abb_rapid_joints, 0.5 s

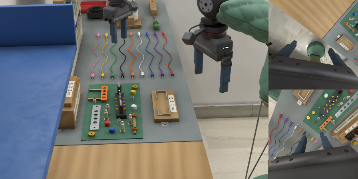R joints 138 53 -124 112 -63 87 -70, 678 -299 206, 0 0 -100, 87 50 -1, 46. L joints 119 53 -92 115 -65 102 -115, 632 225 264, 0 0 -100, 0 -100 0, 110. Torso joints 458. Camera 1232 1108 790, -35 -81 -47, -91 41 -2
T_ROB_R: MoveAbsJ [138.3,52.9,-124.3,111.8,-62.8,86.7,-70.2], vmax, fine, tool0;
T_ROB_R: g_MoveTo 45.7;
T_ROB_L: MoveAbsJ [119.4,52.6,-91.7,114.7,-64.8,101.8,-115.5], vmax, fine, tool0;
T_ROB_L: g_MoveTo 110.0;
Set_torso [457.5];

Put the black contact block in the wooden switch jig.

T_ROB_R: MoveAbsJ [130.9,42.5,-124.1,109.4,-63.9,77.1,-32.5], vmax, fine, tool0;
T_ROB_L: MoveAbsJ [119.5,52.6,-91.7,114.7,-64.7,101.9,-115.4], vmax, fine, tool0;
